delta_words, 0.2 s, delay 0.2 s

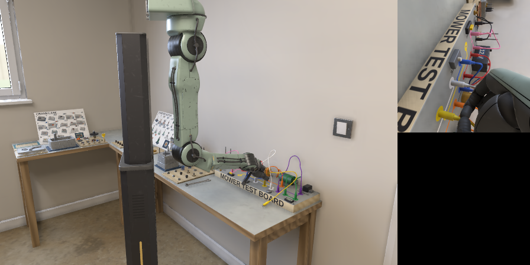R 362 596 1432, 77 59 23, -28 0 96, 0, tips 23 47 129, 25 63 131, 8 54 75, -14 52 67. Base. Camera 671, 0 23 97, 100 0 0

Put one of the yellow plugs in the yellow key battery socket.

R left 2 up 1t500496499i500505498m500498510r500498506 B500500500
